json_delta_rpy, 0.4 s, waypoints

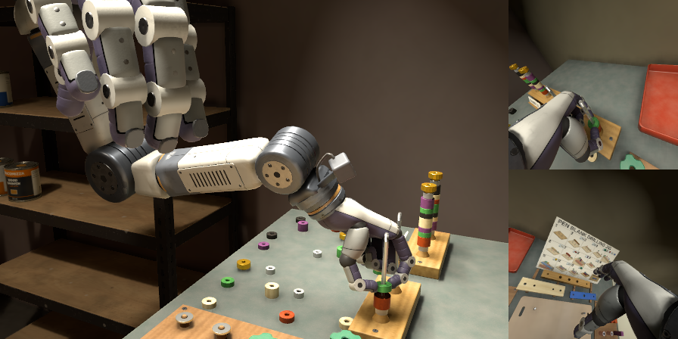R 633 53 356, 0 0 -100, 100 0 0, 96, tips 15 -12 123, 21 106 124, 4 106 125, -13 107 122, -28 104 102. L 567 457 61, 34 -13 -93, -36 -93 0, 8, tips 17 -30 106, 18 -63 108, 6 -45 63, -10 -43 56, -22 -41 51. Camera 870 -72 387, -70 67 -25, 69 72 0

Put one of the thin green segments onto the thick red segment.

{"right": {"position": {"x": 0.4, "y": 0.4, "z": -0.2}}, "left": {"position": {"x": -0.1, "y": 0.3, "z": -6.3}, "rotation": {"roll": 0.2, "pitch": 0.0, "yaw": 0.0}, "grip": 0.00, "thumb": {"thumb_x": -0.2, "thumb_y": -2.1, "thumb_z": -1.3}, "index": {"index_x": 0.8, "index_y": 5.8, "index_z": -2.2}, "middle": {"middle_x": 0.0, "middle_y": 0.5, "middle_z": 0.2}, "ring": {"ring_x": -0.1, "ring_y": -0.3, "ring_z": -0.1}, "little": {"little_x": 0.4, "little_y": 0.0, "little_z": -0.1}}}
